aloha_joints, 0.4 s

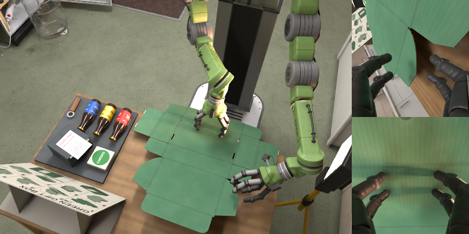R joints -32 -10 39 76 135 113 83, 472 10 774, 25 0 -97, 0 100 0, 80, tips 18 -48 146, 18 48 146, -18 48 146, -18 -47 146. L joints 18 37 12 35 82 -87 -75, 719 191 840, 46 -69 -55, -11 58 -81, 64, tips 18 41 147, 18 -40 147, -18 -40 147, -18 40 147. Torso joints 681. Base. Camera 1184 131 1910, -52 -20 -83, -35 94 -1
[0.308, 0.639, 0.215, 0.605, 1.432, -1.517, -1.301, 0.51, 0.018, 0.041, 0.147, 0.018, -0.040, 0.147, -0.018, -0.040, 0.147, -0.018, 0.040, 0.147, -0.558, -0.175, 0.684, 1.326, 2.365, 1.976, 1.456, 0.63, 0.018, -0.048, 0.146, 0.018, 0.048, 0.146, -0.018, 0.048, 0.146, -0.018, -0.047, 0.146, 0.681, 0.000, 0.000, 0.000]

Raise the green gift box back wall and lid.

[0.249, 0.798, 0.068, 0.472, 1.418, -1.383, -1.430, 0.51, 0.018, 0.041, 0.147, 0.018, -0.040, 0.147, -0.018, -0.040, 0.147, -0.018, 0.040, 0.147, -0.554, -0.163, 0.668, 1.307, 2.374, 1.959, 1.463, 0.65, 0.018, -0.048, 0.146, 0.018, 0.049, 0.146, -0.018, 0.049, 0.147, -0.018, -0.048, 0.147, 0.681, 0.000, 0.000, 0.000]
